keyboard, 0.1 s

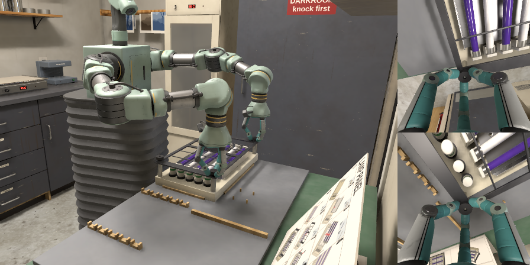R 53 398 859, -1 100 1, 100 1 -2, 19, tips 0 -16 146, 21 7 147, -11 10 145. L 240 395 1187, 0 100 0, -98 0 22, 19, tips 0 19 146, 13 -10 146, -16 -8 146. Base. Camera 1359, 1 30 95, 100 -2 0

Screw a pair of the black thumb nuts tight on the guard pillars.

R> q1 x15 thumb 0 -6 3 index 9 4 5 middle -5 4 4 L> q1 x15 thumb 0 6 3 index 6 -5 5 middle -7 -4 5
